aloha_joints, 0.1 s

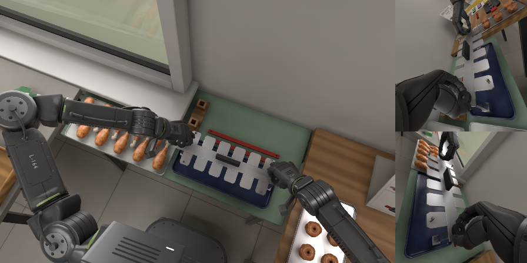R joints 113 73 -122 128 85 -42 7, 433 -209 926, 0 -1 -100, 67 74 -1, 21, tips 11 23 104, 20 56 105, 5 57 105, -8 33 49, -18 33 44. L joints 116 52 -126 127 81 -34 20, 430 108 926, 1 2 -100, -53 85 2, 22, tips 13 -22 104, 20 -57 105, 5 -56 105, -8 -34 49, -18 -34 43. Torso joints 672. Base. Camera 172 -74 1839, 32 15 -93, 39 -92 -2
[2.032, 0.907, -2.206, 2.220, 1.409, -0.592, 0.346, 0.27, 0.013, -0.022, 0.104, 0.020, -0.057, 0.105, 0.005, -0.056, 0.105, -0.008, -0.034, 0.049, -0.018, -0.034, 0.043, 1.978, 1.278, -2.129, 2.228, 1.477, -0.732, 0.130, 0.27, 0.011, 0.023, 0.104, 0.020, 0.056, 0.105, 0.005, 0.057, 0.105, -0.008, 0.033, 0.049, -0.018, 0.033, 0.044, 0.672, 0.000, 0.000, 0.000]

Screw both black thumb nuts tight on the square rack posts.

[1.868, 0.907, -2.036, 2.024, 2.016, -0.725, -0.649, 0.08, 0.014, -0.040, 0.099, 0.019, -0.047, 0.102, 0.005, -0.048, 0.102, -0.008, -0.035, 0.048, -0.018, -0.034, 0.043, 1.842, 1.250, -1.993, 2.370, 0.969, -0.981, 0.992, 0.08, 0.014, 0.040, 0.099, 0.019, 0.048, 0.103, 0.005, 0.048, 0.102, -0.008, 0.034, 0.048, -0.018, 0.034, 0.043, 0.674, 0.000, 0.000, 0.000]
